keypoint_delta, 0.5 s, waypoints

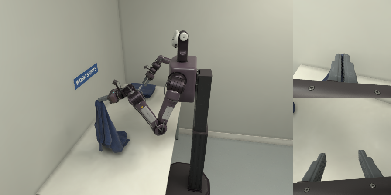R -53 813 1831, -58 80 -17, -29 0 96, 60. L -320 607 1143, -95 29 9, 10 0 100, 3. Base. Camera 1909, -2 47 88, 100 4 0

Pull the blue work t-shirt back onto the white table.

R502502510509506503509506503 L499507487499503493500503502 B500500500
